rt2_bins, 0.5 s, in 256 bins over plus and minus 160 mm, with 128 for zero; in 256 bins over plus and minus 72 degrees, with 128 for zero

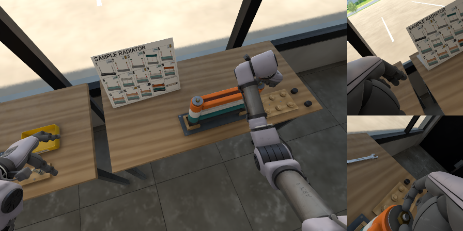R 545 -532 242, -1 0 -100, 16 -99 0, 11, tips 14 28 108, 22 63 109, 5 44 64, -12 42 57, -27 39 52. L 450 311 336, 0 -20 -98, -100 0 0, 96, tips 15 12 123, 26 -105 124, 5 -106 125, -16 -106 122, -40 -102 103. Base. Head -17 64. Camera 219 -18 874, 42 -13 -90, -30 -96 0

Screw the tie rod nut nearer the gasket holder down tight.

0 131 127 128 129 129 231 227 128 128 128 128 129 129 128 128 134 128 127 133 128 127 132 128 128 128 128 128 128 0 128 128 128 128 128 128 128 128 128 128 128 128 128 128 128 128 128 128 128 128
